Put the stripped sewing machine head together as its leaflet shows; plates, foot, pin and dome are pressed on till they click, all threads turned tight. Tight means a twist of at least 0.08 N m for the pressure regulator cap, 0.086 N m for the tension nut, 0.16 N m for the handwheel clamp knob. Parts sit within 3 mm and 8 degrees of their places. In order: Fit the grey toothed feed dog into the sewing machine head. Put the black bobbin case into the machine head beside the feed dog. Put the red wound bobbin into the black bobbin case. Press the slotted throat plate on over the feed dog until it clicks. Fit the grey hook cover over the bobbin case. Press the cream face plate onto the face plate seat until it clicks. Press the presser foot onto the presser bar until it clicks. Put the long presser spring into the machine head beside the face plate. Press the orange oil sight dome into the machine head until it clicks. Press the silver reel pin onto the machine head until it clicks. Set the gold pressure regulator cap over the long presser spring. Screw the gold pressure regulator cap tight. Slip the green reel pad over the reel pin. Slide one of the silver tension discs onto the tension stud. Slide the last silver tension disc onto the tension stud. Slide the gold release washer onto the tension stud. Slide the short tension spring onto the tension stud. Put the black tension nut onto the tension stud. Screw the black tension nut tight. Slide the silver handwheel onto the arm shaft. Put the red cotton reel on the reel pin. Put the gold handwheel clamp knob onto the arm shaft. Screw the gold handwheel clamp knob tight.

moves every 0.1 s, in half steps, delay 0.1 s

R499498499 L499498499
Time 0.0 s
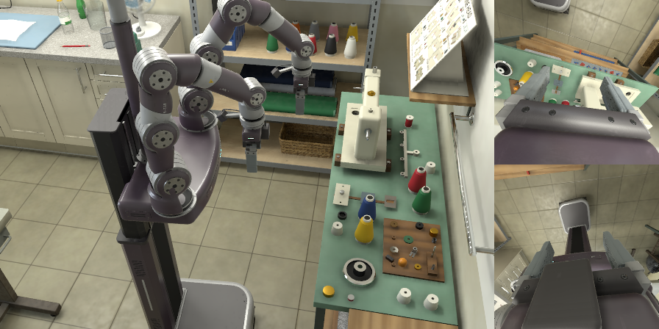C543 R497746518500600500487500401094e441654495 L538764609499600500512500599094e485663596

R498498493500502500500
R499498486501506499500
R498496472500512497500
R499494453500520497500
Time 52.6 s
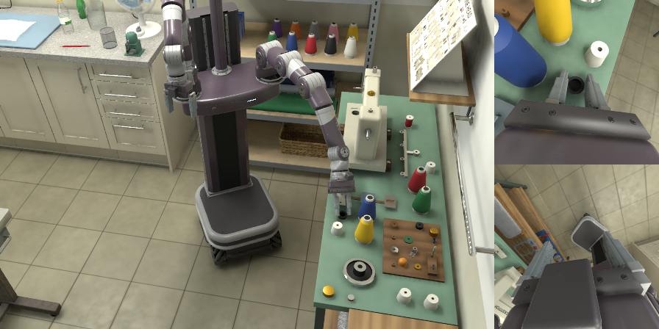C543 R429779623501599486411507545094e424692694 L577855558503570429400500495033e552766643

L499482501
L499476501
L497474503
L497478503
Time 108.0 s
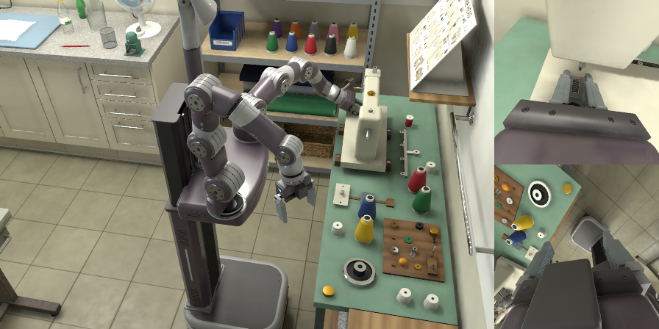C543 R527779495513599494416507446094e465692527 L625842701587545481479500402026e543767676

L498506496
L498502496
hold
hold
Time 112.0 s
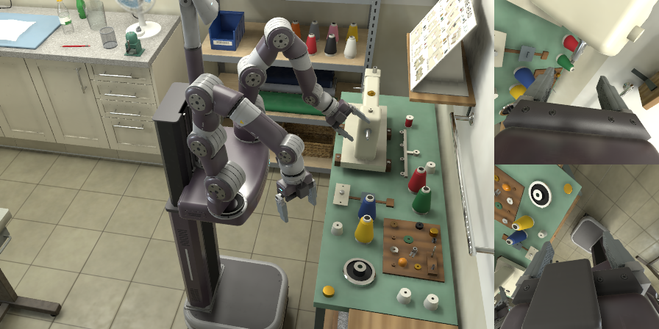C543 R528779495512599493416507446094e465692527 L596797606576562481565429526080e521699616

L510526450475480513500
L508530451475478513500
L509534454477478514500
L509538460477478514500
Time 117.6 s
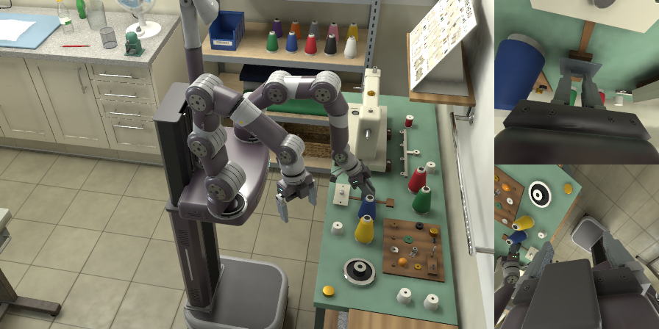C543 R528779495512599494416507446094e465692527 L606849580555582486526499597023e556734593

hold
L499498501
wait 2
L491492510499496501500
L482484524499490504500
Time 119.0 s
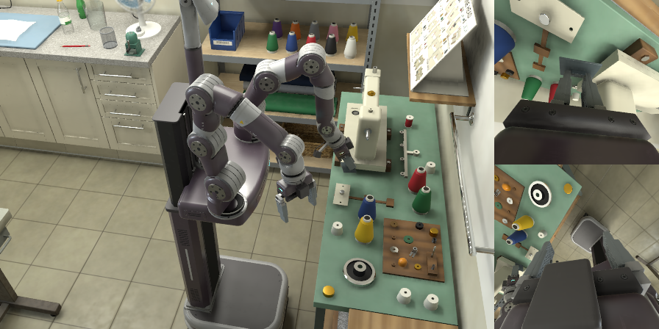C543 R528779495512599494416507446094e465692527 L588834610548588501490505599023e544715613

L477488610507478498500
L484490611508478494500
L489492605507480493500
L493492598506484490500
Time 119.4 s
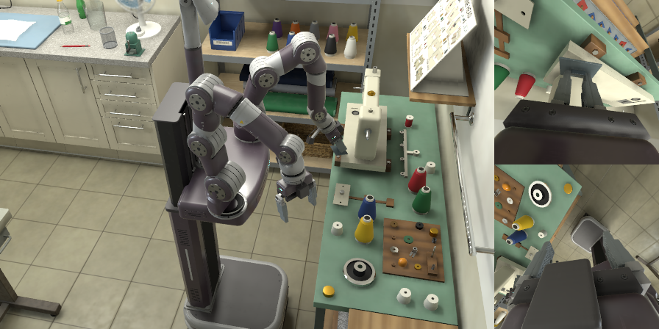C543 R528779495512599494416507446094e465692527 L583832634550586511474502597023e541714626

L496492577507488493500
L496494553505490494500
L496496534504494496500
L497496519503496497500
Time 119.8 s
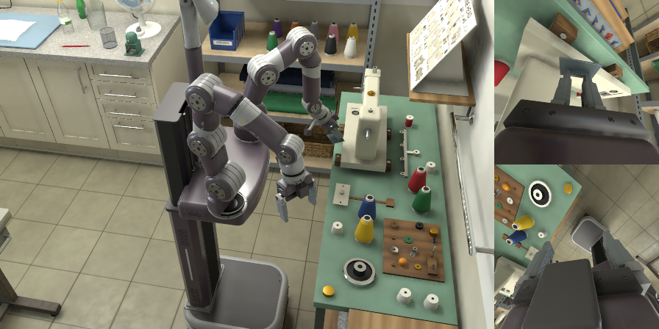C543 R528779495512599494416507446094e465692527 L582831649553583518467501594023e539714633

L498498509
hold
hold
hold
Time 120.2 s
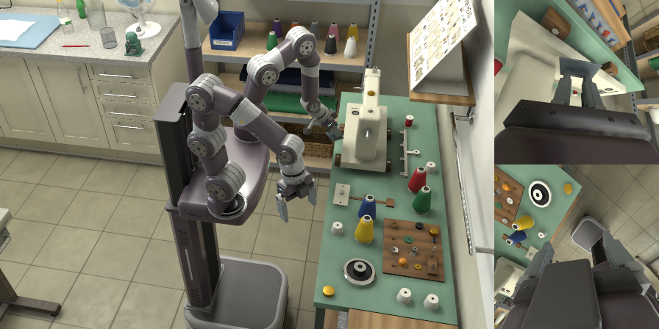C543 R528779495512599494416507446094e465692527 L582831651553582519466500594023e539715634

hold
hold
L500498497
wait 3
B499502500
B498508499
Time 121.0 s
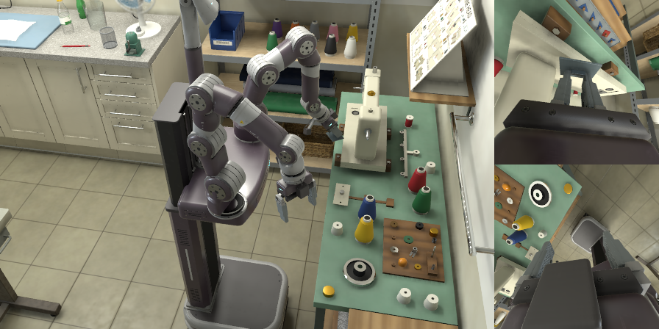C543 R528779495512599494416507446094e465692527 L582831650553582519466500594023e539715634

B496516497
B494525495
B491534494
B489542493
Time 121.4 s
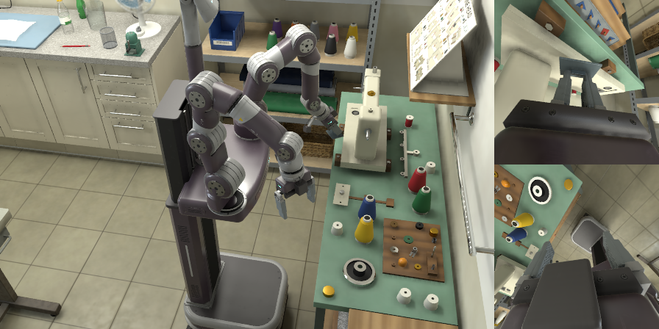C543 R527780502512599494416507447094e464692538 L583830657553582519467500594023e539715644

B488547491
B487553490
B485559489
B484563489
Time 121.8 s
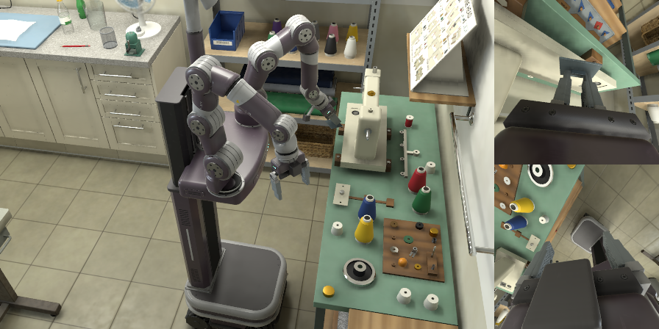C543 R524780524512599493414507449094e462692562 L584830676554582518469500595023e541715665

B484565489
B484566488
B483566488
B483566488
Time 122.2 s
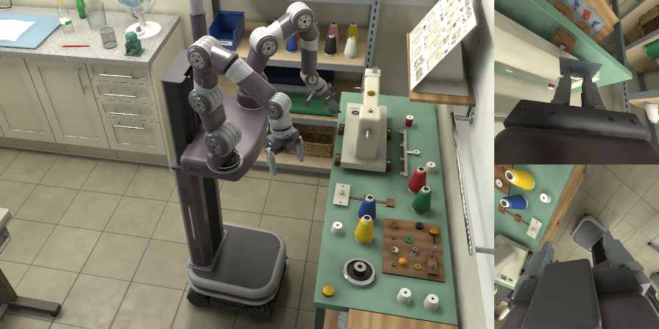C543 R522779552512599493413507452094e461692592 L588831702555582515473500596023e543715693

B484564489
B485562489
B486558489
B487551490
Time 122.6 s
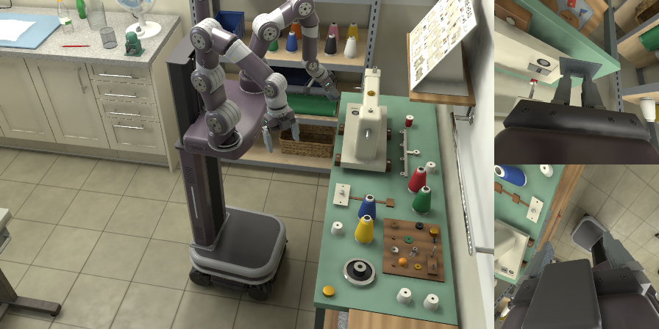C543 R521779576512599492411507455094e461692614 L591831724555582514476500597023e546715712

B488545492
B490538494
B492530495
B494523496
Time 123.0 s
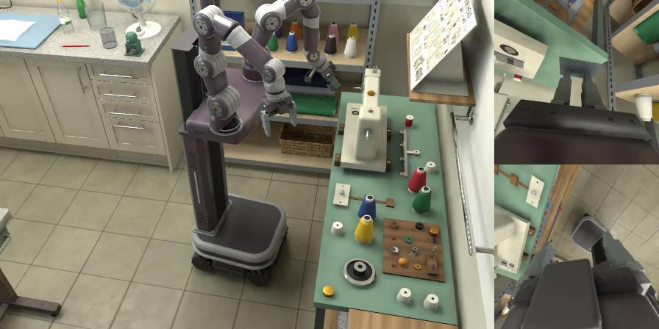C543 R520779597512599492410507457094e462692638 L594831744555582512478500598023e549714734

B497514497
B499506499
hold
hold
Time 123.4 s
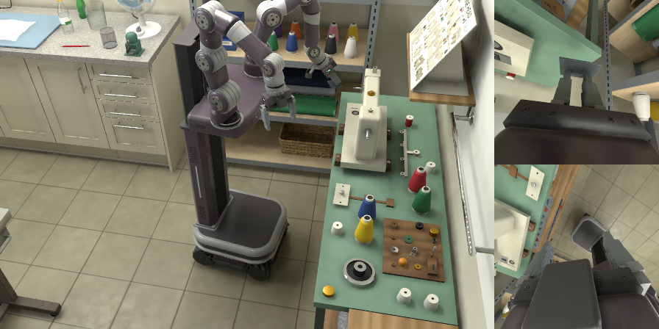C543 R520779602511599492410507458094e462692642 L595831748555582512479500598023e550714737

hold
hold
L502500491500504500500
L508500475500508500500
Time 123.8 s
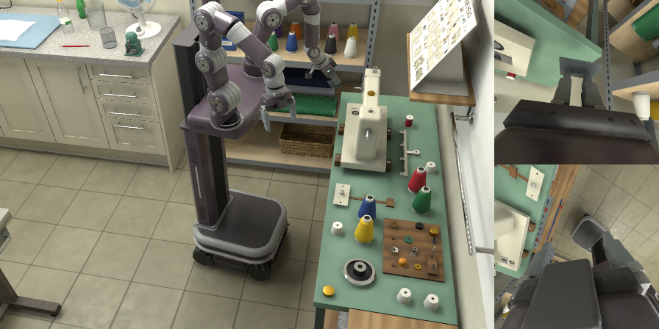C543 R520779602511599492410507458094e462692642 L595831748556582512479500598023e550715737

L517498454500512500500
L523498435499518501500
L529500419499524501500
L533500412499528499500
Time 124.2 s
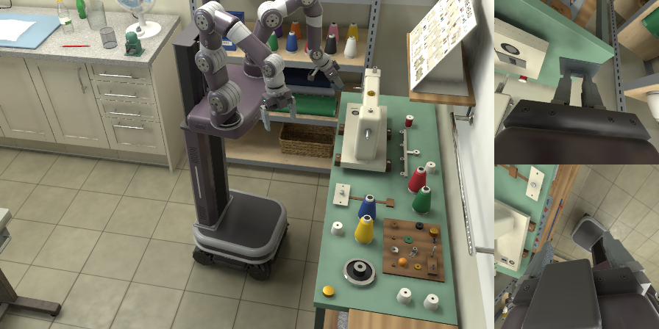C543 R520779602511599492410507458094e462692642 L600831736556583506490500599023e552715730

L534500404499530499500
L531500405499528499500
L526500413499524499500
L521500428499522499500
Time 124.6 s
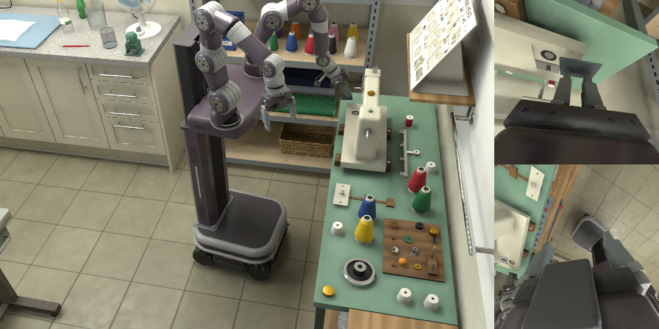C543 R520779602511599492410507458094e462692642 L606831719556583496508500600023e554716722

L515500447500516500500
L511498464500510500500
L506498478499508499500
L502498486
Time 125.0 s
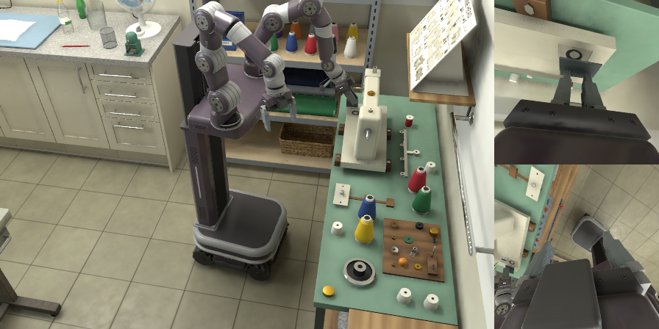C543 R520779602511599492410507458094e462692642 L610832707555583489520500598023e555718716

hold
hold
hold
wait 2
L503506500
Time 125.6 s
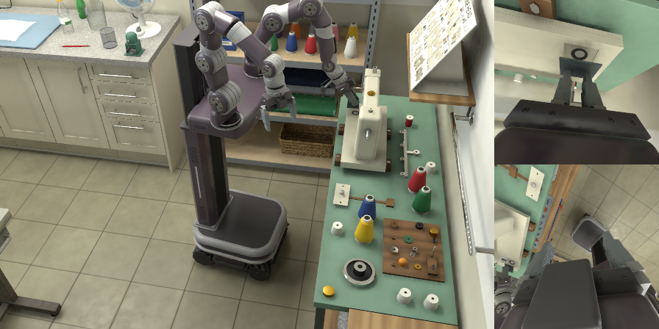C543 R520779602511599492410507458094e462692642 L611832705556582488522500598023e556718716

L506516500
L510526498501502499500
L514532496
L513528498
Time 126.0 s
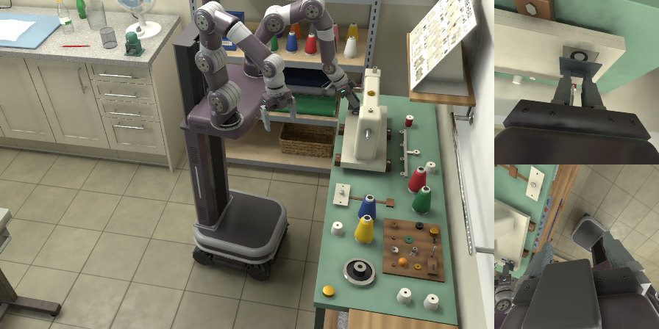C543 R520779602511599492410507458094e462692642 L612836704556582488522500597023e560723715

L507520498
L503514500
L500508500
hold
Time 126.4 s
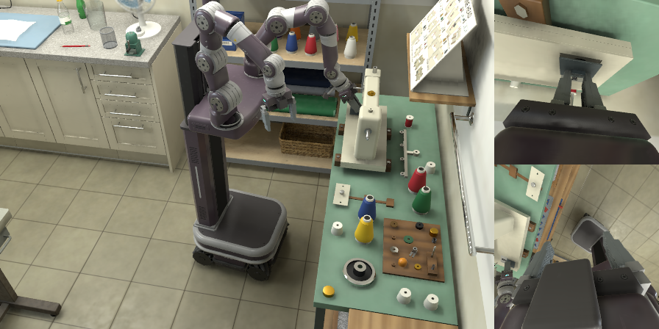C543 R520779602511599492410507458094e462692642 L614841704556582488522499597023e562726715

hold
hold
L497500500
hold
L499498499
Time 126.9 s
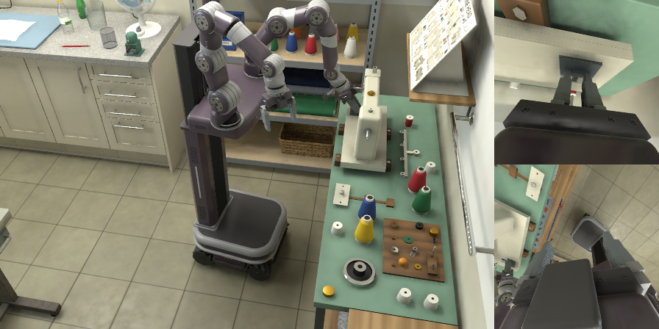C543 R520779602511599492410507458094e462692642 L614841704556582488522499597023e562727714

hold
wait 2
L499502501
L499504501
L497506500
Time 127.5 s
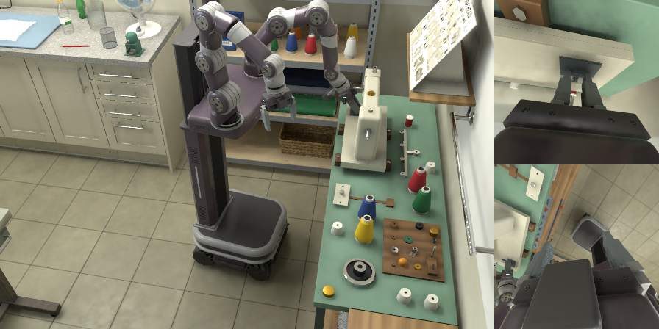C543 R520779602511599492410507458094e462692642 L614842704556582488522499597023e563727714

L497506500503500500500
hold
hold
hold
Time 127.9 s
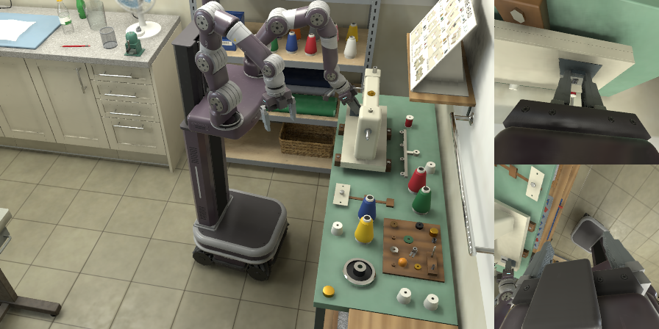C543 R520779602511599492410507458094e462692642 L614843704556582488522499597023e563728714

L497504500
L499506501
L497510503
L497516503
L497520503
L497522503
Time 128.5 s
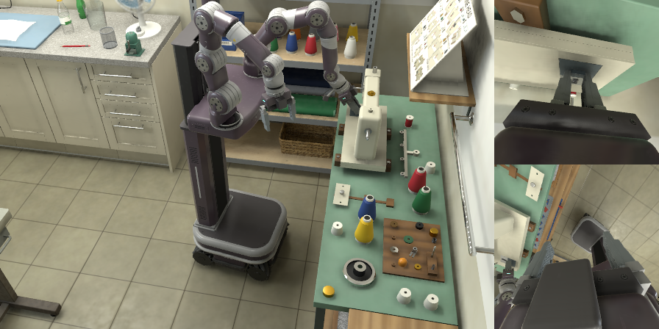C543 R520779602512599492410507458094e462692642 L614843704557581488523499597023e563729714

L497524503
hold
hold
L497518503
L497512503
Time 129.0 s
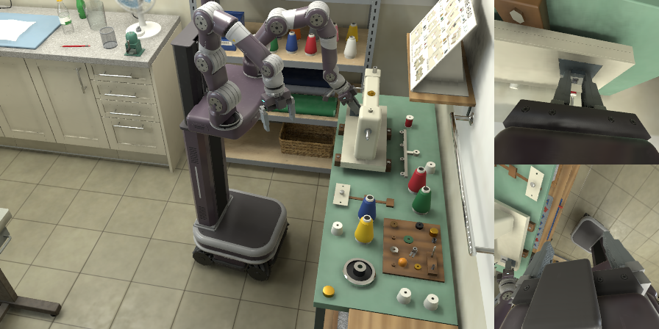C543 R519779602512599492410507458094e462692642 L614843704558581488523498597023e563729714

L497506500
L497502500
hold
hold
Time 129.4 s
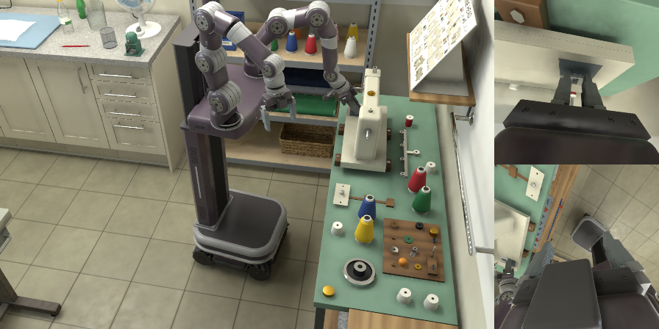C543 R520779602511599492410507458094e462693642 L614843704556582488522499597023e563728714

L497500500499500501510
L499500501499500501506
hold
hold
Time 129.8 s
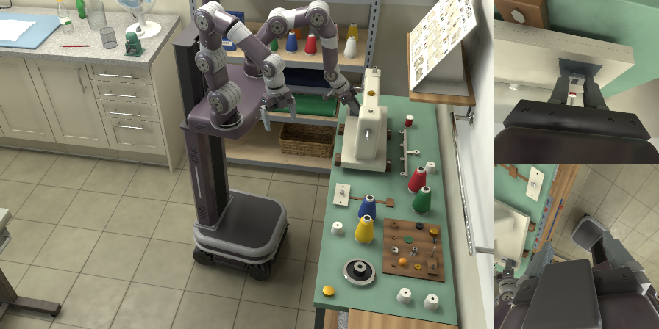C543 R520779602511599492410507458094e462692642 L614843704556582488522499597029e563728714

L497498500
L493490502
L487480502500500500515
L474472496500502500500
L461470484500504503500
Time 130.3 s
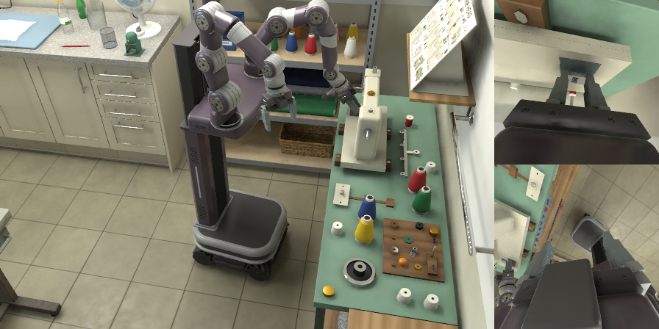C543 R520779602511599492410507458094e462692642 L613841704556582488522499597044e562726715

L450478453498510509500
L444488421494516513500
L446494404494520516500
L451496398494520516503
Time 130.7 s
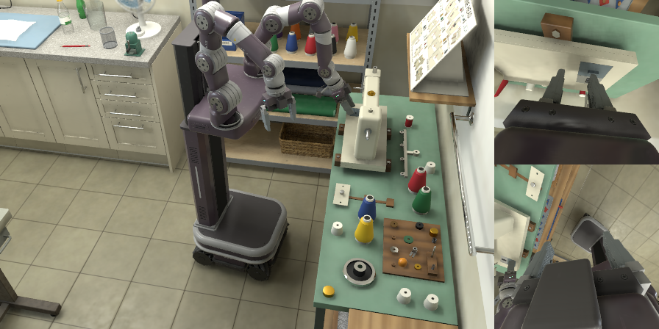C543 R520779602511599492410507458094e462692642 L603836695550585483529502596044e555720710

L457496398495518514500
L463496397497518513500
L466496397501516511500
L468496394502516510500
